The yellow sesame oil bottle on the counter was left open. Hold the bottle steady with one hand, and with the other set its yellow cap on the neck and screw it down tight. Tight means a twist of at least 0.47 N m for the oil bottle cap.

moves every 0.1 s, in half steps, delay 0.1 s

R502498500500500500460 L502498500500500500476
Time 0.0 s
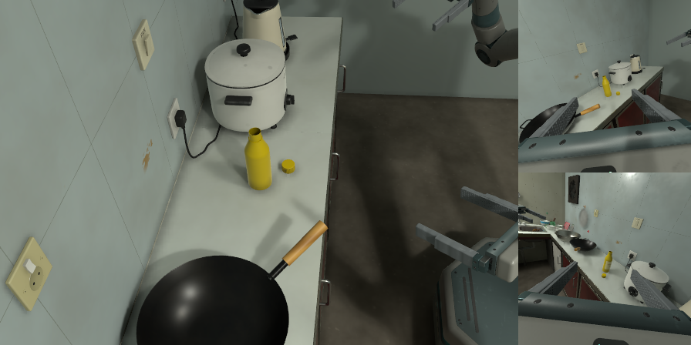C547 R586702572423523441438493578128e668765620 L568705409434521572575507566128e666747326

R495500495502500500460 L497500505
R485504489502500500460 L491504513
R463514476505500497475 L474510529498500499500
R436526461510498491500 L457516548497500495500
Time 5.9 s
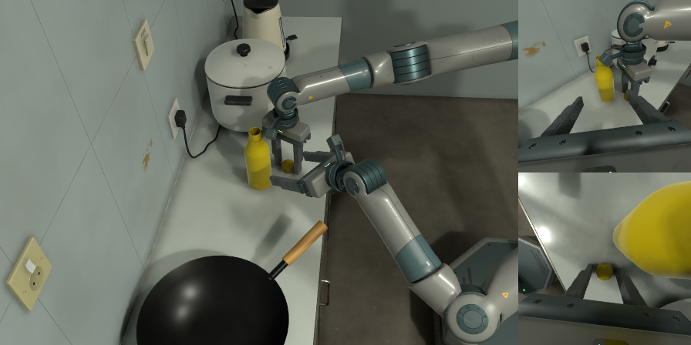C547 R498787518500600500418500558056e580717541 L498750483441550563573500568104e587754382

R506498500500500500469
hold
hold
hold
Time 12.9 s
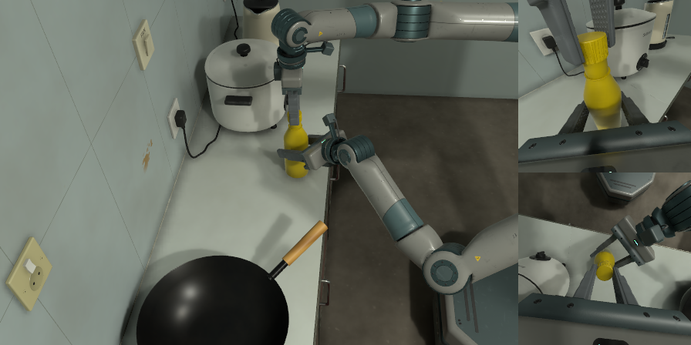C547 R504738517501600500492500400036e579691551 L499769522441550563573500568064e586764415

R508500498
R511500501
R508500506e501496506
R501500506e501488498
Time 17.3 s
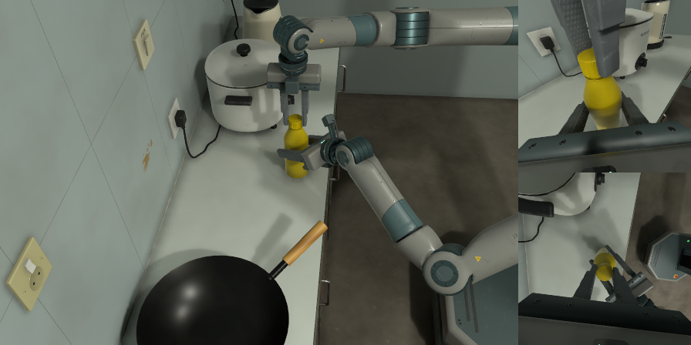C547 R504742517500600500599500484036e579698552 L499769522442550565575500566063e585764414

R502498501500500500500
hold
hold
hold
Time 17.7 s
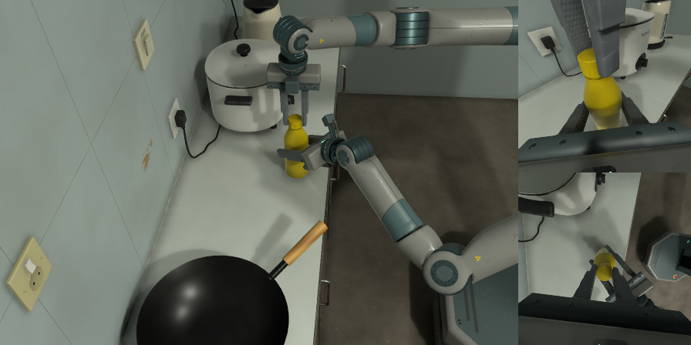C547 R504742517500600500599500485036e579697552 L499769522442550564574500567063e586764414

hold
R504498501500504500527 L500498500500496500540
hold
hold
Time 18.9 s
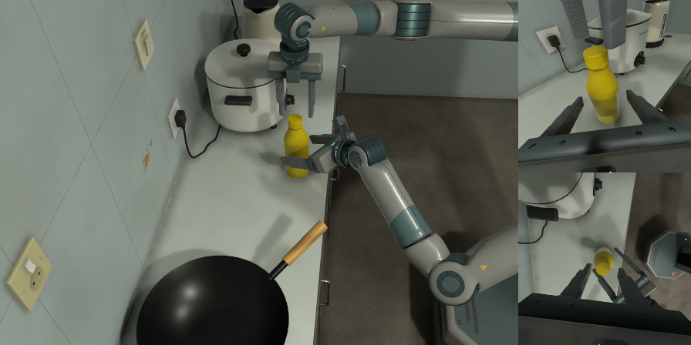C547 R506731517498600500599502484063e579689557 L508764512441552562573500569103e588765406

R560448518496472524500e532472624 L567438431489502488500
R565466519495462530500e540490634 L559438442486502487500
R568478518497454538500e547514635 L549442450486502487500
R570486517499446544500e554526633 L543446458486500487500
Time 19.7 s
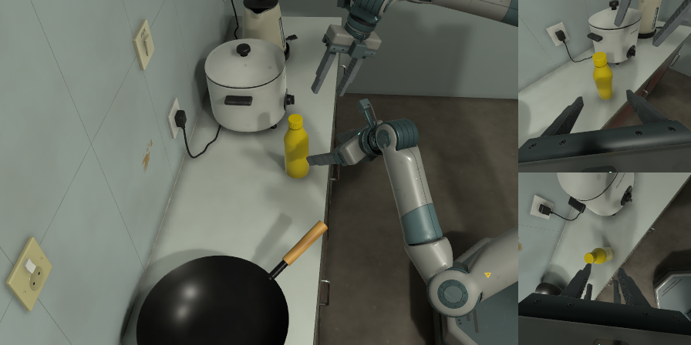C547 R528723523455589489582546535063e597691600 L522748497448566555573500568103e581754396

R552496509512462538500
R536498505509474527500 L501498498500500498500
R521498503506484517500
hold
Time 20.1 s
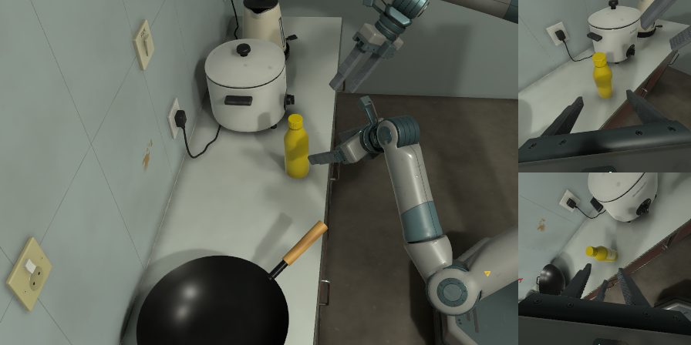C547 R535722525441579485564557551063e604695610 L523748497449567554573500568103e581753396

hold
hold
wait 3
R500498498
R497498497
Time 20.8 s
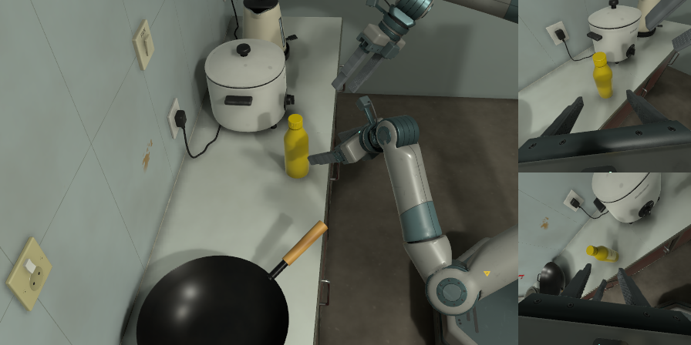C547 R535722525440579485563558553063e605695610 L522748497449567554573500568103e581753396

hold
hold
hold
hold
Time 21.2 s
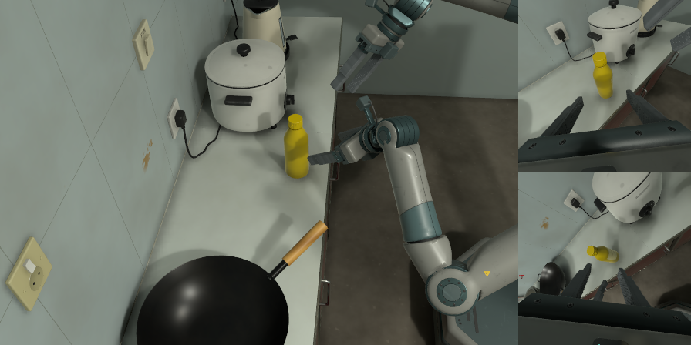C547 R535722525440579485563558553063e604695610 L522748497449567554573500568103e581753396

hold
hold
hold
hold
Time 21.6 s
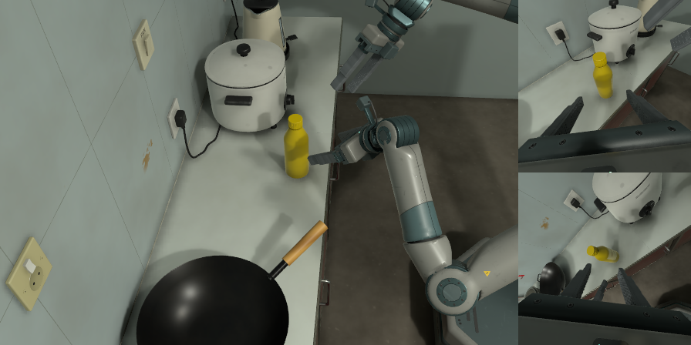C547 R535722525440579485563558553063e604695610 L522748497449567554573500568103e581753396

hold
hold
hold
hold
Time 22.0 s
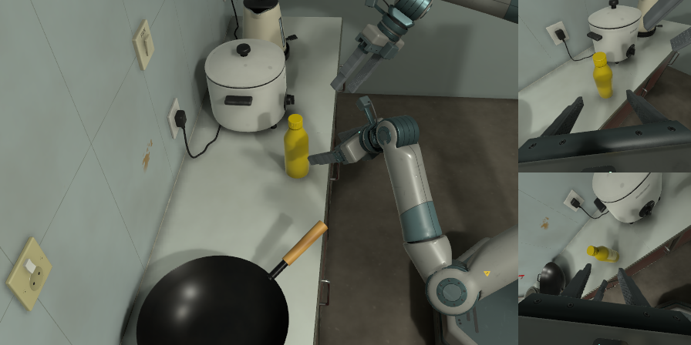C547 R535722525440579485563558553063e604695610 L522748497449567554573500568103e581753396

done
